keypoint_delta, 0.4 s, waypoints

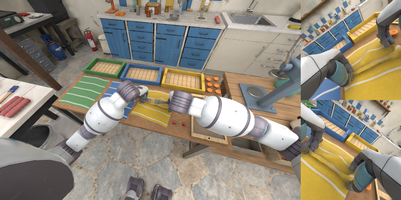R 134 568 354, 0 100 0, 26 0 97, 42, tips 21 27 154, 30 89 154, 6 90 154. L -47 577 406, 1 100 0, -27 0 -96, 0, tips 21 -52 151, 29 -70 154, 6 -70 152. Base. Head 15 54. Camera 596, 0 81 58, 100 0 0

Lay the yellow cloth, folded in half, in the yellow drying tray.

R500510501499500499500501498t500500500i500500500m500500500 L500502501499500499499500499t503478491i500517493m500502499 B500500500
